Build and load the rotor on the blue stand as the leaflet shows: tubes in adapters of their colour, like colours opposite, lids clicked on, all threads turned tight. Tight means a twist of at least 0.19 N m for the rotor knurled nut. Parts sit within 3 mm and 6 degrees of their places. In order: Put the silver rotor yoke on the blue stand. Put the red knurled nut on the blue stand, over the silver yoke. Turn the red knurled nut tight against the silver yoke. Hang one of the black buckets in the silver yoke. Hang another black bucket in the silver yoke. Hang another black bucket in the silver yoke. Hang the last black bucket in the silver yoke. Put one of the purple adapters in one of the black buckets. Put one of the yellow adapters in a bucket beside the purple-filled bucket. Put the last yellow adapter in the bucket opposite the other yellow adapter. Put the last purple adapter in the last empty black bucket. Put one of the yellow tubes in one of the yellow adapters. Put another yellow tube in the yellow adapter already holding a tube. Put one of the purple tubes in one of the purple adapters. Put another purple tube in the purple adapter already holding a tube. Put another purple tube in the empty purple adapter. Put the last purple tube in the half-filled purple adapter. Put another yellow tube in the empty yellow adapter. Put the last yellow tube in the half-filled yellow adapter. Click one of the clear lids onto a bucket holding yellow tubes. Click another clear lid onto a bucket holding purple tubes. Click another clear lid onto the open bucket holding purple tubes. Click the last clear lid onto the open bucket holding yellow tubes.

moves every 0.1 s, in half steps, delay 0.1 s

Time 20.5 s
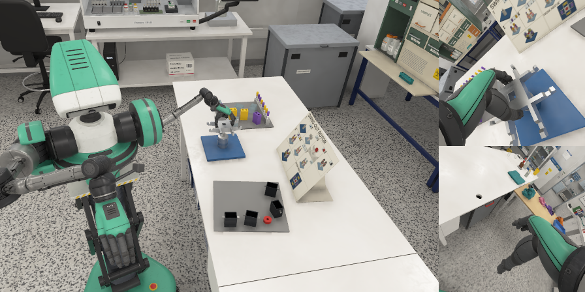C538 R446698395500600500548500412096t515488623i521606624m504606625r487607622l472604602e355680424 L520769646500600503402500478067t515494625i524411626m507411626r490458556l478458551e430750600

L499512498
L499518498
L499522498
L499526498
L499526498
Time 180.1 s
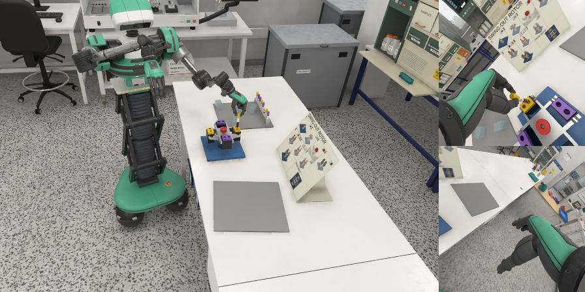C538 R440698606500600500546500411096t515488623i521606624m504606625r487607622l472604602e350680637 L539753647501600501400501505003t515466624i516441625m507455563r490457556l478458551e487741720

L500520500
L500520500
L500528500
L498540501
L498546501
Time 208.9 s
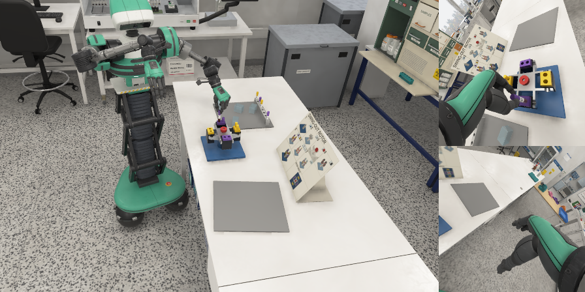C538 R440698606500600500546500411096t515488623i521606624m504606625r487607622l472604602e350680637 L514760663500600502433498574003t516468624i516443626m507455563r490457556l478459551e500738762

L500544500t501488497
L500542500
L500530500
L498516501
hold
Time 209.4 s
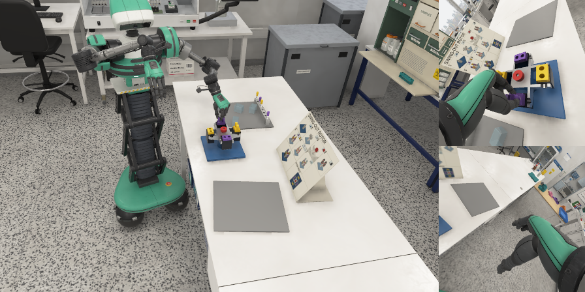C538 R440698606500600500546500411096t515488623i521606624m504606625r487607622l472604602e350680637 L514771663499600502433498574004t516468625i516443626m507455563r490457556l478459551e498740764

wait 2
Lt500494498i501507498
L500498500t500499500i500501500
L500496500t500501500i500499500
L500490500t500502500i500499500
L500474500t500502500i500498500
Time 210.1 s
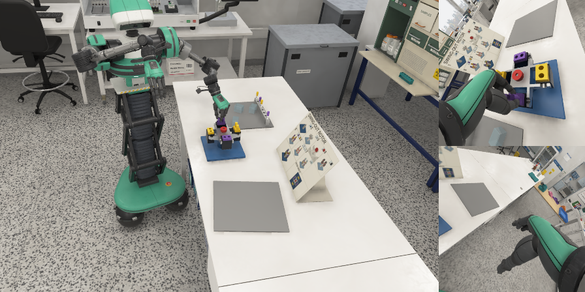C538 R440698606500600500546500411096t515488623i521606624m504606625r487607622l472604602e350680637 L514771663499600502433498574006t516469625i516442626m507455563r490457556l478459551e498741764

L505460506t500502500i499497500
L525464534500496500500t500507500i499490499m500502503r500502503l500500502
L548480564500494500500t500512500i500486499m500503505r500501503l500501503
L562498584500494500500t500508499i500488499m500501507r500502506l501502506
L565510589500494500500t500503500i500494500r500501504
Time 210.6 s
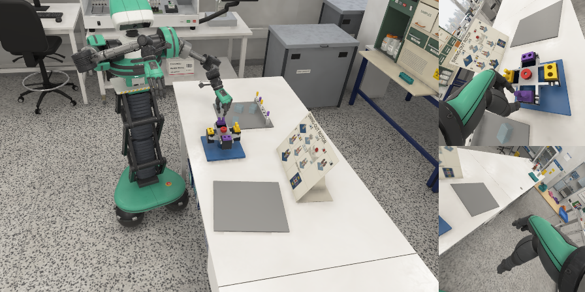C538 R440698605500600500546500411096t515488623i521606624m504606625r487607622l472604602e350680637 L518764669500600502431498572017t516477625i515433626m507457566r490458558l478459553e500736770

L564514587500494500500m500499506l500500503
L563514583500494500500r500500502l500500502
L563516583502494499500t499499500r500500502l500500502
L566516586502494499500r500500502
L565516589502494499500r500500502
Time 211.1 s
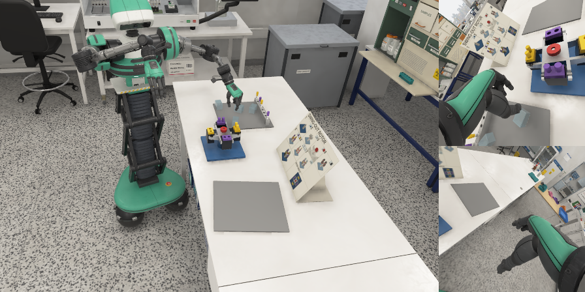C538 R440698606500600500546500411096t515488623i521606624m504606625r487607622l472604602e350680637 L535767691500600501428499569023t516480625i515426626m507457574r490459563l479461558e496729790

L565516589502492499500l500500501
L564518587502492499500
L564518587502494499500r500501501
L564516587502494499500
L563516586500492500500
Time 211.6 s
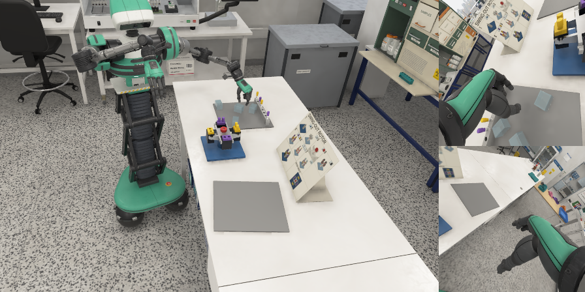C538 R440698606500600500546500411096t515488623i521606624m504606625r487607622l472604602e350680637 L551771714500600501424500565023t515480625i515426626m507457574r490459565l478461560e486737798

L563516586500492500500
L564516584502494499500
L566516586502494499500e499494508
L564516584502494499500
L562514584502494499500
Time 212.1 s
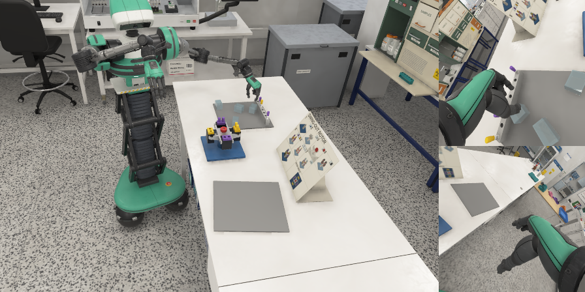C538 R440698606500600500546500411096t515488623i521606624m504606625r487607622l472604602e350680637 L568776736500600501420500560023t515480625i515426626m507457574r490460566l478461560e483738801

L561512580502494499500
L550514567500494500500
L536512550
L519510526
L506506508500498497500
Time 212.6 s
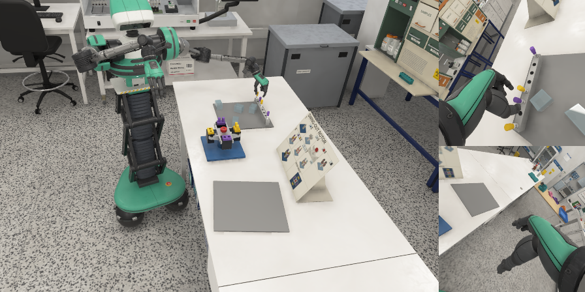C538 R440698606500600500546500411096t515488623i521606624m504606625r487607622l472604602e350680637 L582779755500600501417499556023t515480625i515426626m507457574r490460566l478461560e485736800

L500504500
hold
hold
hold
L500514500t500494500i500506500
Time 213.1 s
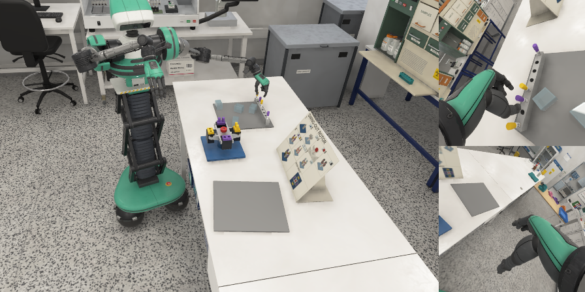C538 R440698606500600500546500411096t515488623i521606624m504606625r487607622l472604602e350681637 L583780756501600501417500556023t515480625i515426626m507457574r490460566l478461560e485737800

L498526501
L498532501t500494500i500506500
L500526500498502501500t500495500i500506500
L500516500t500495500i500506500
L500504500500500500500t500495500i500506500
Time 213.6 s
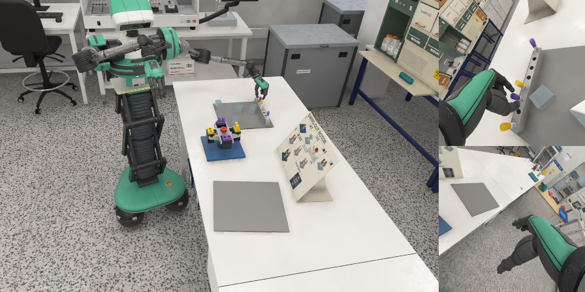C538 R440698606500600500546500411096t515488623i521606624m504606625r487607622l472604602e350681637 L583786756500600501417500556011t515472625i515435626m507457574r490460566l478461560e485738799

Lt500495500i500506500
Lt500495500i501506500
Lt500495500i501507500
Lt500496498i501505498
Lt501492497i501508497m500500498r500500498l501500498
